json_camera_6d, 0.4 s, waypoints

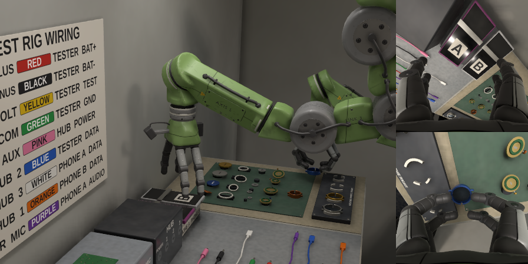R 349 110 1656, -2 96 29, -89 -15 44, 31, tips 18 -24 131, 18 23 131, -18 17 129, -18 -15 129. L -38 111 1304, -2 96 29, -37 -28 89, 126, tips 18 74 147, 18 -74 147, -18 -74 147, -18 74 147. Base. Camera 1412, 2 -96 -29
{"right": {"position": [0.349, 0.110, 1.656], "rotation": [-0.464, 0.246, -0.851, -0.886, -0.152, 0.438], "gripper": 0.031, "thumb": [0.018, -0.024, 0.131], "index": [0.018, 0.023, 0.131], "middle": [-0.018, 0.017, 0.129], "ring": [-0.018, -0.015, 0.129]}, "left": {"position": [-0.038, 0.111, 1.304], "rotation": [-0.928, 0.088, -0.361, -0.371, -0.280, 0.885], "gripper": 0.126, "thumb": [0.018, 0.074, 0.147], "index": [0.018, -0.074, 0.147], "middle": [-0.018, -0.074, 0.147], "ring": [-0.018, 0.074, 0.147]}, "base": [0.000, 0.000, 0.000]}

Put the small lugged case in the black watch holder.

{"right": {"position": [0.393, 0.128, 1.598], "rotation": [-0.334, 0.261, -0.905, -0.942, -0.117, 0.314], "gripper": 0.017, "thumb": [0.018, -0.020, 0.129], "index": [0.018, 0.017, 0.129], "middle": [-0.018, 0.018, 0.129], "ring": [-0.018, -0.016, 0.129]}, "left": {"position": [-0.038, 0.111, 1.304], "rotation": [-0.932, 0.086, -0.352, -0.361, -0.273, 0.892], "gripper": 0.126, "thumb": [0.018, 0.074, 0.147], "index": [0.018, -0.074, 0.147], "middle": [-0.018, -0.074, 0.147], "ring": [-0.018, 0.074, 0.147]}, "base": [0.000, 0.000, 0.000]}
